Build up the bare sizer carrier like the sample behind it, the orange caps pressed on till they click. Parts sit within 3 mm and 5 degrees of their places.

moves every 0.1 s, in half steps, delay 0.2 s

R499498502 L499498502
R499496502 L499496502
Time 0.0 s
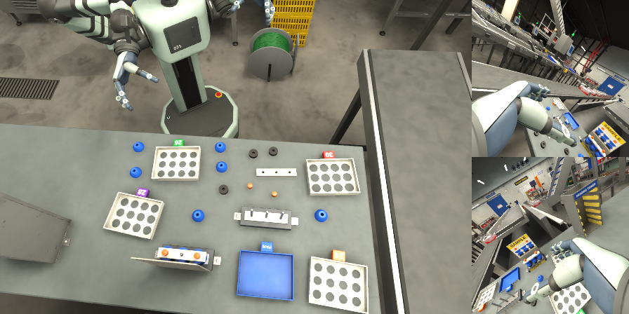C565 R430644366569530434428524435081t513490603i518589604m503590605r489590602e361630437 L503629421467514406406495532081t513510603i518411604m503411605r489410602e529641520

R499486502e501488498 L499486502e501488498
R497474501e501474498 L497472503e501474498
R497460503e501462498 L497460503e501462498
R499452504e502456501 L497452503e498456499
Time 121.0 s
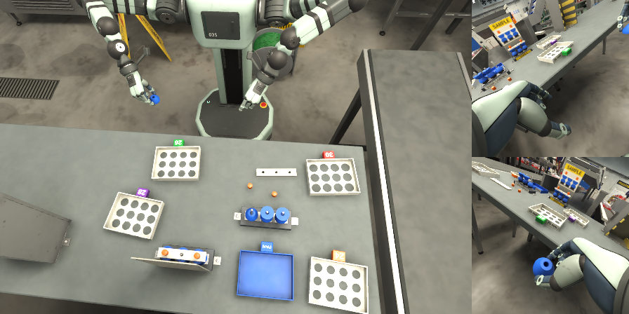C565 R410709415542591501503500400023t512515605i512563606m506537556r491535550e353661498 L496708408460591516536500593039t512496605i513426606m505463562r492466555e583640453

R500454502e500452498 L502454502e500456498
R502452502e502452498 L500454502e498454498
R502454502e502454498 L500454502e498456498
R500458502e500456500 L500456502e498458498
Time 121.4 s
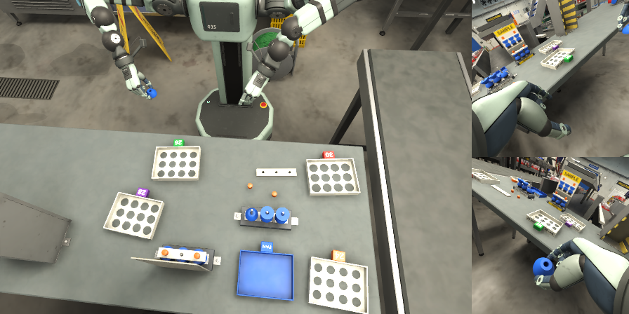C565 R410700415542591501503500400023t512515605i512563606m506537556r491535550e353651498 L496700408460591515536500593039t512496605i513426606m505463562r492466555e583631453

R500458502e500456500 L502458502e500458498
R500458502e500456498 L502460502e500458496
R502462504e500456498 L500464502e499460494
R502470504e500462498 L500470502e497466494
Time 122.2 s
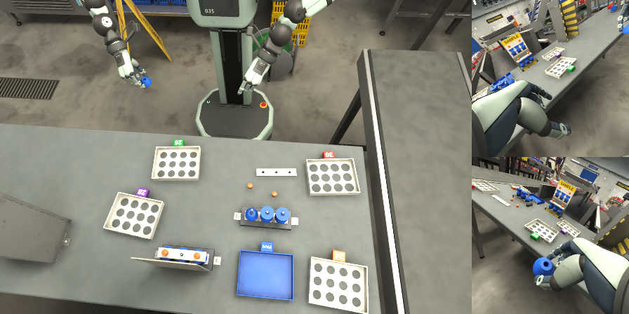C565 R410687415542591501503500400023t512515605i512563606m506537556r491535550e353637498 L496686408460591515536500593039t512496605i513426606m505463562r492466555e583616452

hold
hold
B501501500
B507506500
Rt502506500 B517513500
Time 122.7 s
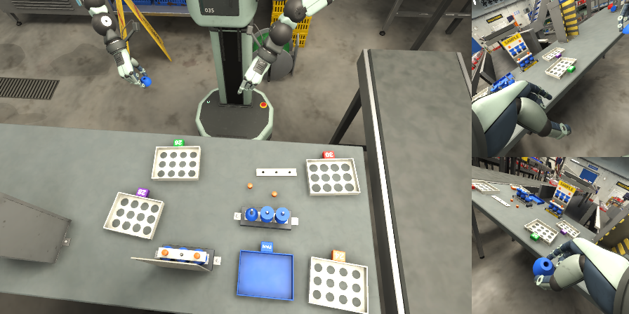C565 R410686415542591501503500400023t512515605i512563606m506537556r491535550e353637497 L496686408460591515536500593039t512496605i513426606m505463562r492466555e583616452

B528521500
B536528500
B543534500
B548537501
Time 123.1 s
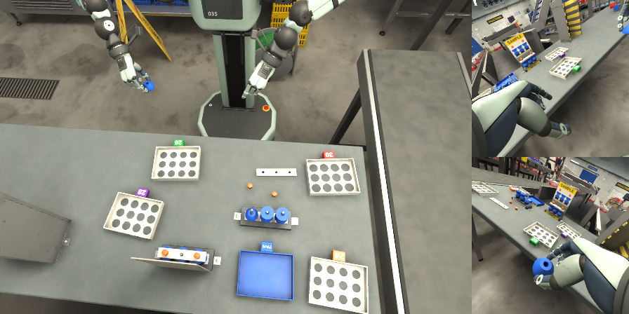C565 R417686404542591501503500400023t513515605i512563606m506537556r491535550e360636486 L503686397461591515536500593039t512496605i513426606m505463562r492466555e590616441

B551539501
B551540500
B550539500
B547536500
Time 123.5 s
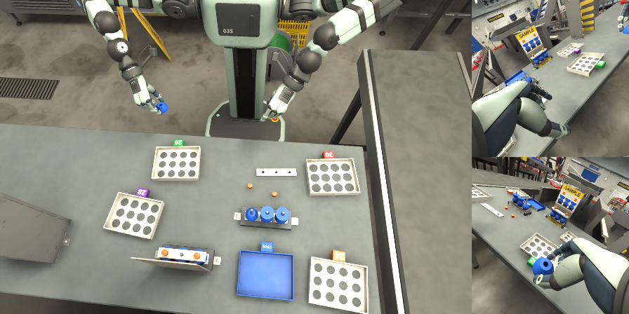C565 R431687381542591501503500400023t513515605i512563606m506537556r491535550e374636463 L517686374460591516536500593039t512496605i513426606m505463562r492466555e604616418

Rt500506499 B541532500
B535527500
B525520501
B516512501
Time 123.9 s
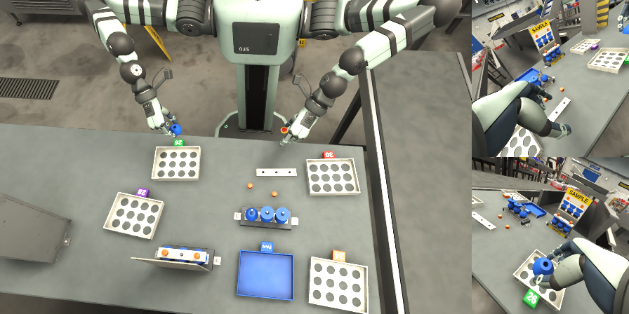C565 R444687361542591501503500400023t513515605i512563606m506537556r491535550e386637444 L530687354460590516536500593039t512496605i513426606m505463562r492466555e616616399

hold
hold
hold
hold
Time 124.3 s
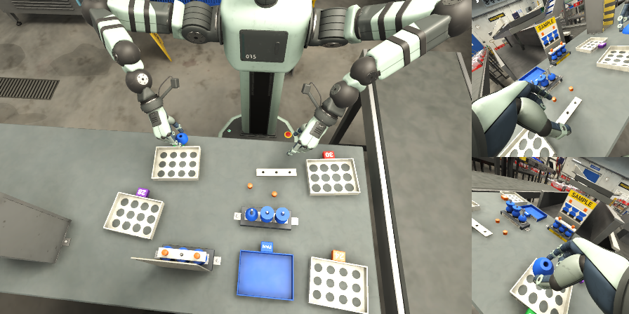C565 R447686357542591501503500400023t513515605i512563606m506537556r491535550e388637440 L533686350460590515536500593039t512496605i513426606m505463562r492466555e619616395

hold
hold
hold
hold
